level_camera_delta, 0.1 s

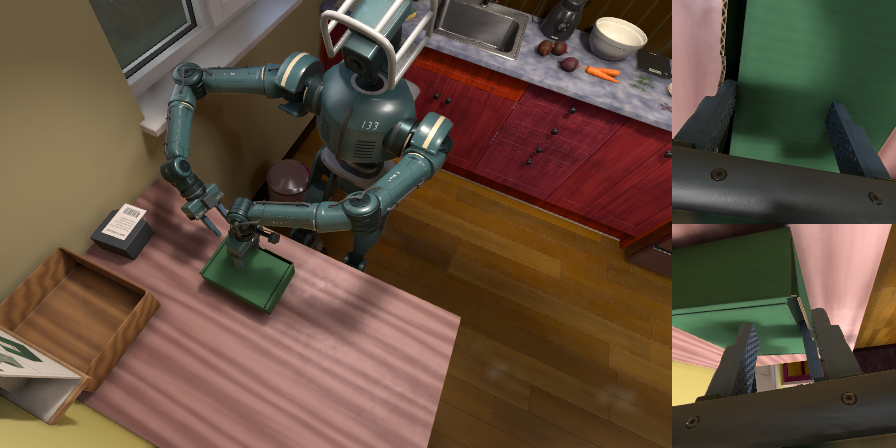R -252 925 539, 53 77 -37, 50 8 87, 43. L -174 958 461, -4 100 -8, -44 -9 -89, 72. Base. Camera 1047, 8 85 52, 100 -9 0

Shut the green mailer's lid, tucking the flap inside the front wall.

R528509504492503491493 L502508502501500499503 B500500500
